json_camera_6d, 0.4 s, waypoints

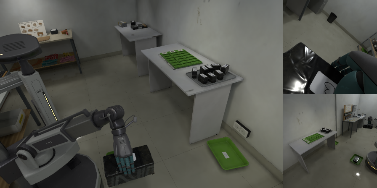R -59 306 797, 7 82 57, 29 53 -80, 93, tips 15 -15 120, 22 108 117, 4 107 122, -13 108 118, -28 97 101. Base. Camera 1587, -8 -82 -57
{"arm": {"position": [-0.059, 0.306, 0.797], "rotation": [0.956, -0.218, 0.196, 0.286, 0.534, -0.796], "gripper": 0.093, "thumb": [0.015, -0.015, 0.120], "index": [0.022, 0.108, 0.117], "middle": [0.004, 0.107, 0.122], "ring": [-0.013, 0.108, 0.118], "little": [-0.028, 0.097, 0.101]}, "base": [0.000, 0.000, 0.000]}

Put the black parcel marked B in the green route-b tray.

{"arm": {"position": [-0.059, 0.304, 0.797], "rotation": [0.956, -0.218, 0.196, 0.285, 0.533, -0.797], "gripper": 0.093, "thumb": [0.014, 0.002, 0.122], "index": [0.022, 0.097, 0.121], "middle": [0.004, 0.101, 0.123], "ring": [-0.012, 0.101, 0.120], "little": [-0.028, 0.097, 0.101]}, "base": [0.004, -0.002, 0.000]}
